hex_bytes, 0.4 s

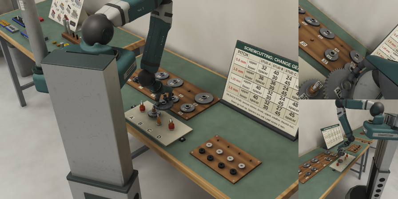R -32 1087 1552, -8 99 5, 79 3 62, 12, tips 18 27 108, 17 64 109, 6 45 63. Base. Camera 1173, -5 56 83, 100 9 0

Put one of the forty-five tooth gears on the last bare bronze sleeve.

7405DE8097DF808887FFF800800800800800800800800800800800800
